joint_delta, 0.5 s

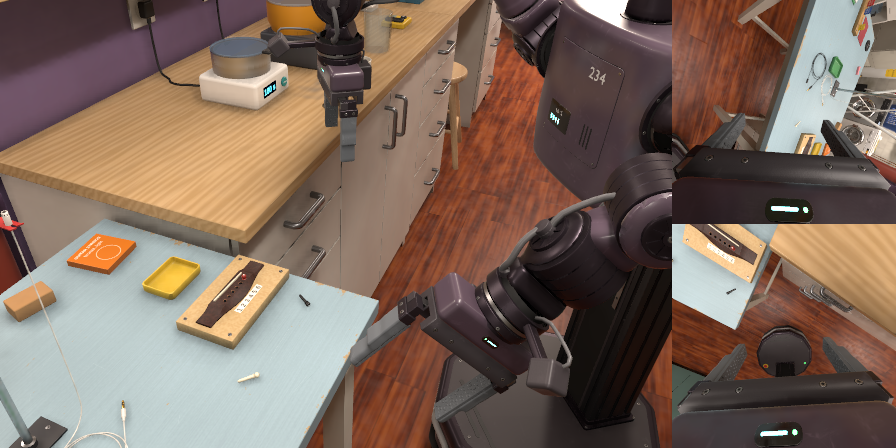R joints 137 7 -122 81 -75 50 157, 510 -40 208, 0 0 -100, 0 -100 0, 110. L joints 17 85 1 115 -68 -7 8, 531 383 139, 64 -12 -76, 73 -22 65, 110. Torso joints 584. Camera 676 731 600, -17 -80 -58, -98 20 0

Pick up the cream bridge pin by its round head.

R501499500499499501500500 L566417460541515421350500
